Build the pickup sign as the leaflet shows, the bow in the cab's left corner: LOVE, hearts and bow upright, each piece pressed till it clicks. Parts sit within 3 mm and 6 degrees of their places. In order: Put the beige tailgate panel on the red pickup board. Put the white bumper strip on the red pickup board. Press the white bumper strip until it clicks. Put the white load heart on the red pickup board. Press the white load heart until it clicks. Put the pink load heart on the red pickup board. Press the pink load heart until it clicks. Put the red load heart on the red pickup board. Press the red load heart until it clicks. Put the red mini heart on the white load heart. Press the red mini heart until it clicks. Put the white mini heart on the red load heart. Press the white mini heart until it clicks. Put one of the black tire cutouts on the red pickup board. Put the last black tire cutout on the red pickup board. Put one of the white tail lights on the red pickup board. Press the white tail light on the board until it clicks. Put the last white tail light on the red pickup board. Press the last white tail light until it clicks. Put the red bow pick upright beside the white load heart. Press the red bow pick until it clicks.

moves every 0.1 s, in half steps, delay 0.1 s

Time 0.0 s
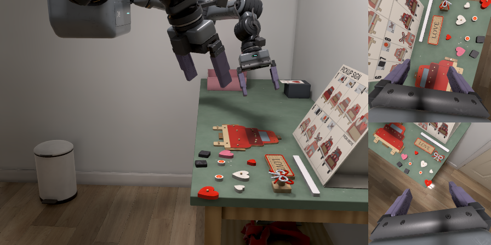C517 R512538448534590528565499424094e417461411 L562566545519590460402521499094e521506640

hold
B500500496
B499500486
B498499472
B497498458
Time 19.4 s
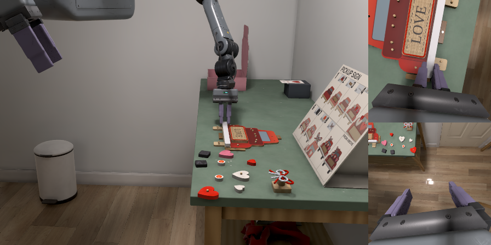C517 R437525420543590506516499401094e337449438 L539608592498593463400500506017e522483660

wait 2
L500502500
L500502500500500500510
L500502500500500500507
hold
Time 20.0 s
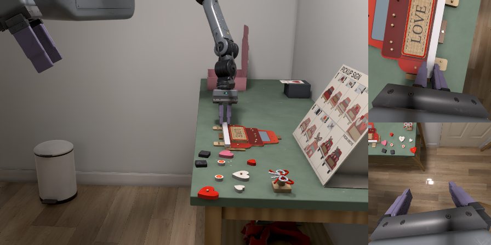C517 R437525420543590506516499401094e337449438 L539609592498593463400500506017e522483660

hold
hold
hold
L500498500
L500486500
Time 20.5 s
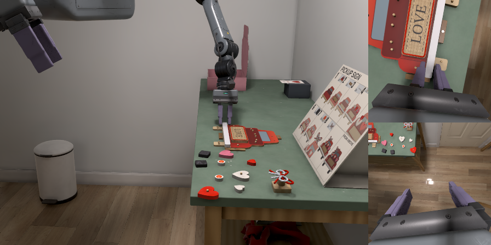C517 R437525420543590506516499401094e337449438 L539609592498593463400500506024e522484660

L500476496500500500495
L500482480
L497494460500500500492
L493498435
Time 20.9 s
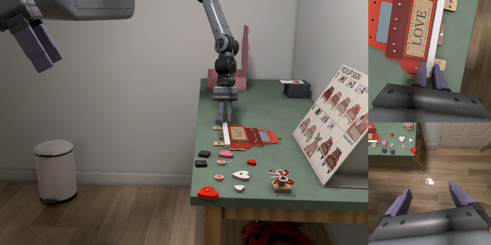C517 R437525420543590506516499401094e337449438 L539605591498593463400500506019e522482660

L494498419500500500496
L497498413
L494500419500500500495e523538464
L495504439
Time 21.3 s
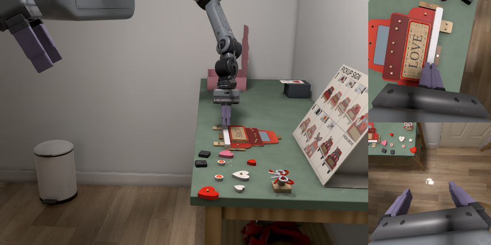C517 R437525420543590506516499401094e337449438 L538605574498593463400500506004e526490655

L499510462
L497516482
L499518492
L500520498
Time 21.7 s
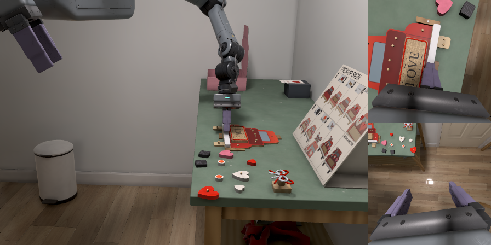C517 R437525420543590506516499401094e337449438 L538606565498593463400500506000e529496649

L500522500
L500522498
L500518498
L500504500
